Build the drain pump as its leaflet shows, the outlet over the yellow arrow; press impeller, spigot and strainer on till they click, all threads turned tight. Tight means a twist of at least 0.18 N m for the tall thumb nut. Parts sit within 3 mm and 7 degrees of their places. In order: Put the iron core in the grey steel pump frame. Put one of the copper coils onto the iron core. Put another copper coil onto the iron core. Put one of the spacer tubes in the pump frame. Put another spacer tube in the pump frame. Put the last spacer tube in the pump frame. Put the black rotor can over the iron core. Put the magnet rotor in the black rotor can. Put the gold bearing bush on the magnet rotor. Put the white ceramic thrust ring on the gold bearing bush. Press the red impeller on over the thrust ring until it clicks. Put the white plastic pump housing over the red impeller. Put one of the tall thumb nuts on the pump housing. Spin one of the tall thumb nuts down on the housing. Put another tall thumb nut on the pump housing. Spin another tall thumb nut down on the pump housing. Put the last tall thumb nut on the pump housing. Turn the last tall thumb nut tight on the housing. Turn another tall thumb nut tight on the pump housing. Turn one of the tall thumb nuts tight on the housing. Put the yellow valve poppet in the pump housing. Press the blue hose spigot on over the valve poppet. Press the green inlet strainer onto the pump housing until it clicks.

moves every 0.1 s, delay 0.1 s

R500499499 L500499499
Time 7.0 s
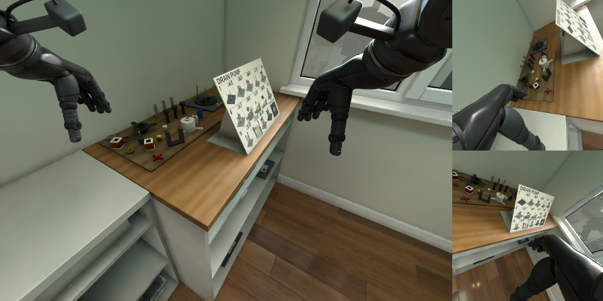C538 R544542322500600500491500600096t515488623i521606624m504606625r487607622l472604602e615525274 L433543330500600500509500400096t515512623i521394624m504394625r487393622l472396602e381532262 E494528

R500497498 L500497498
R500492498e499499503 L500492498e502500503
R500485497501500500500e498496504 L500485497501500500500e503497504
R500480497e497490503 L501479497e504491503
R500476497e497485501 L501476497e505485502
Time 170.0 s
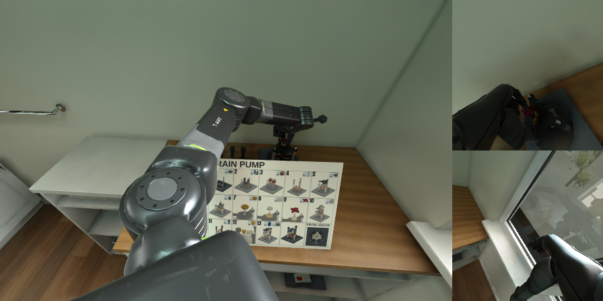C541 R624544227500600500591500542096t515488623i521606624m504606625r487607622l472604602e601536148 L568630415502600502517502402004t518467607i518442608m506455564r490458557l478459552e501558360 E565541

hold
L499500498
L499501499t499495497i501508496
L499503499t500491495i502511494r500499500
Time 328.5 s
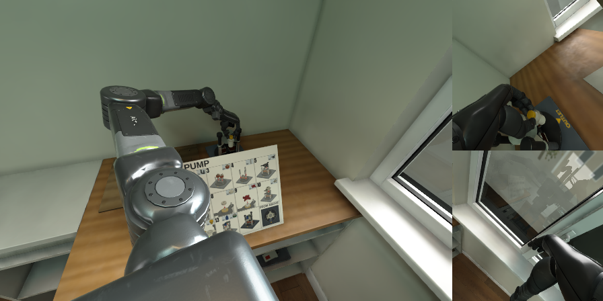C541 R624543227500600500591500542096t515488623i521606624m504606625r487607622l472604602e601535148 L506621415503600501405503469012t515469624i524440626m506444625r490457556l478458551e437552350 E565541

Lt500501500i500498500m500497500
Lt500502500i500497500m500497500
Lt500505500i500494500m500494500r500500501l500500501
Lt500507500i500493500m500490500r500502503l501502503
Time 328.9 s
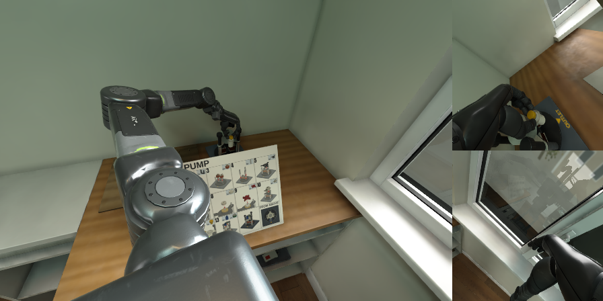C541 R624543227500600500591500542096t515488623i521606624m504606625r487607622l472604602e601535148 L506621415503600501405503469017t515471624i524437625m506440625r490457556l478458551e437552350 E565541

Lt500505500r500501503l501503504
Lt500502500m500492501r500502506l500501504
Lm500493501l500500503
Lm500494501r500500504l500500503
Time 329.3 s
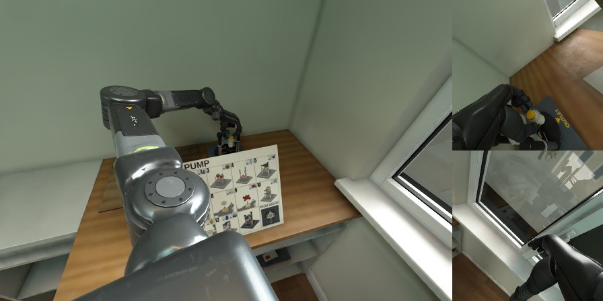C541 R624543227500600500591500542096t515488623i521606624m504606625r487607622l472604602e601535148 L506621415503600501405503469028t515476624i524431625m506434625r490459560l478461555e437552350 E565541

L502497500m500494501r500500502
L502483500m500493501r500500502
L501466500l501500502
L495455497r500500502
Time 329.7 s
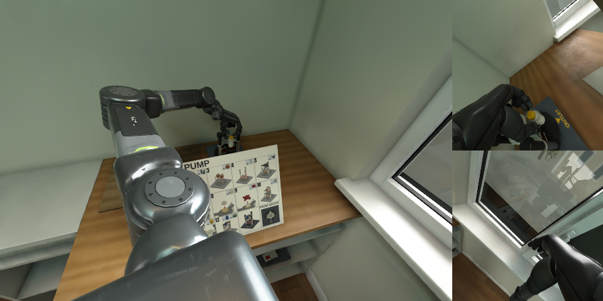C541 R624543227500600500591500542096t515488623i521606624m504606625r487607622l472604602e601535148 L506619415503600501405503469031t515476624i524431625m506430625r490459564l478461558e437552350 E565541

L487455492500501501500m500502500
L474477484500503501500m500504500
L463502478500505501500
L457521475499506501500
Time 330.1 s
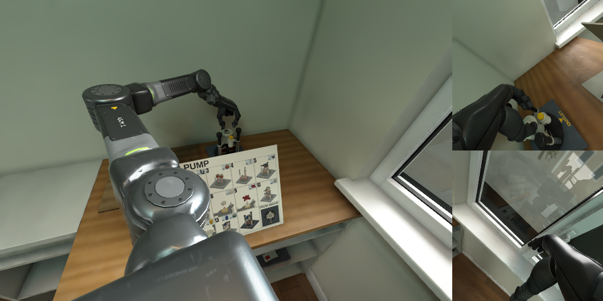C541 R624543227500600500591500542096t515488623i521606624m504606625r487607622l472604602e601535148 L499605411502600502404502471031t515476624i524431625m506429626r490459566l479461560e428549343 E565541

L456526474499506501500
L457527475499506501500
L458527475499505501500
L458527474499505501500
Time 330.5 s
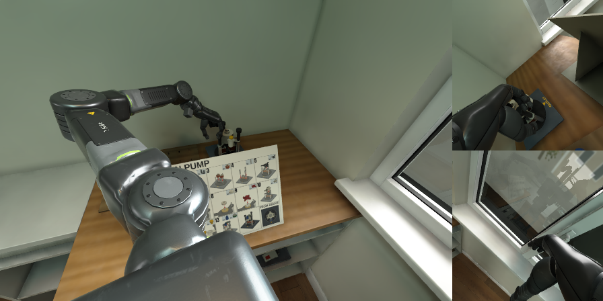C541 R624543227500600500591500542096t515488623i521606624m504606625r487607622l472604602e601535148 L484614403501600501402501478030t515476624i524431625m506430626r490459566l479461560e421549336 E565541

L459528475499505501500
L468534480500504501500
L479541487500503500500
L491540494
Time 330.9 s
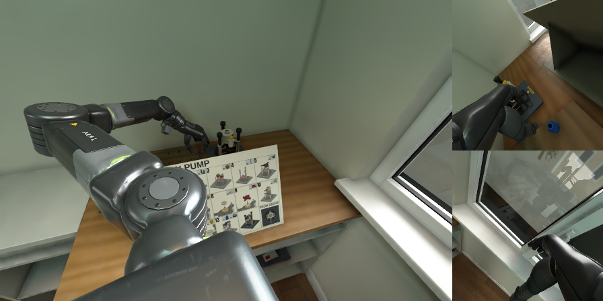C541 R624543227500600500591500542096t515488623i521606624m504606625r487607622l472604602e602535148 L467628393500600500401500485030t515476624i524431625m506430626r490459566l479461560e414554327 E565541

L498533499
L502519500500500501500
hold
hold
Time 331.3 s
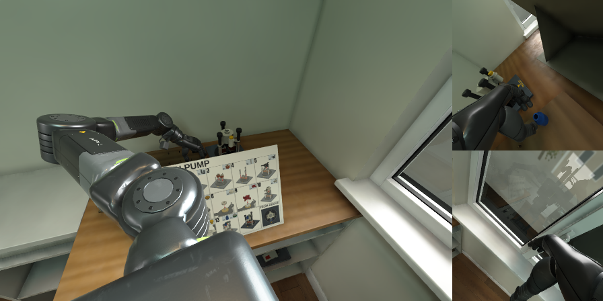C541 R624543227500600500591500542096t515488623i521606624m504606625r487607622l472604602e601535148 L466639392501600500401501486030t515476624i524431625m506430626r490459566l479461560e415558328 E565541

hold
hold
L501509500
L501518500
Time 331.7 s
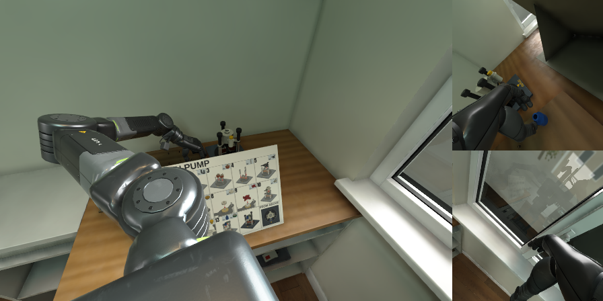C541 R624543227500600500591500542096t515488623i521606624m504606625r487607622l472604602e601535148 L466640392500600500401500485030t515476624i524431625m506430626r490459566l479461560e415559329 E565541

L501521500
L501517500
L501510499
hold
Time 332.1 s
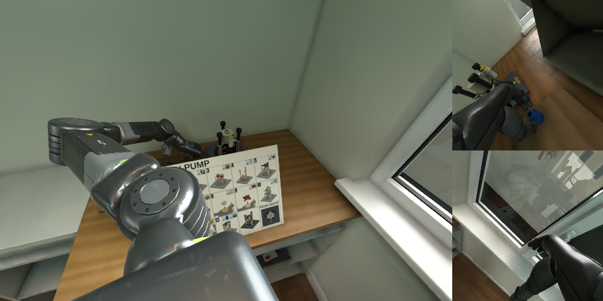C541 R624543227500600500591500542096t515488623i521606624m504606625r487607622l472604602e601535148 L465648392500600500401500485030t515476624i524431625m506430626r490459566l479461560e416562330 E565541

L501499499
hold
hold
Lt500495500i500505500m500506500
hold
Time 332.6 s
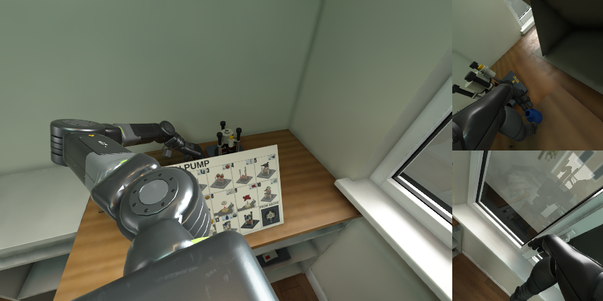C541 R624543227500600500591500542096t515488623i521606624m504606625r487607622l472604602e601535148 L465648392500600500401500485030t515476624i524431625m506430626r490459566l479461560e416563330 E565541

Li500506500m500506500
Lt500496500i500506500m500506500
Lt500496500i500506500m500506500
Lt500496500i500506500m500506500
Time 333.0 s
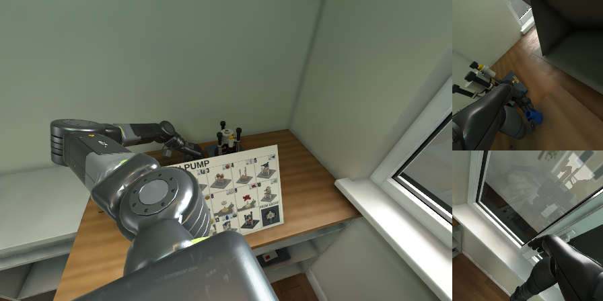C541 R624543227500600500591500542096t515488623i521606624m504606625r487607622l472604602e601535148 L466648392500600500401500485017t515471624i524439626m506438626r490459566l479461560e416563330 E565541

Lt500501500i500506500m500501499
Li500506500
Lt500497499i500502499m500503498
Lt500490498i499502499m500505499r500500499l500500499
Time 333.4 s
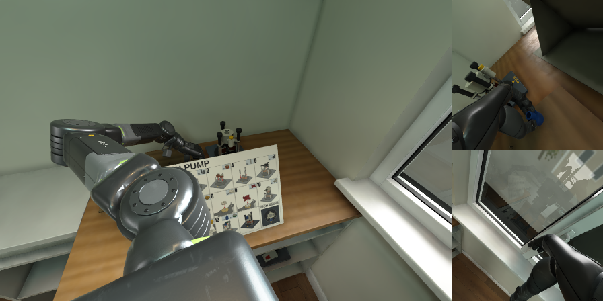C541 R624543227500600500591500542096t515488623i521606624m504606625r487607622l472604602e601535148 L465648392500600500401500485015t515472625i524445626m506440625r490459566l479461560e416563330 E565541

Lt501488497i499502498m500506498r500500497l500500497
Lt501492498m500503499
Li499505498m500503499r500500497
Lt501492498i499506498r500500497l501499498
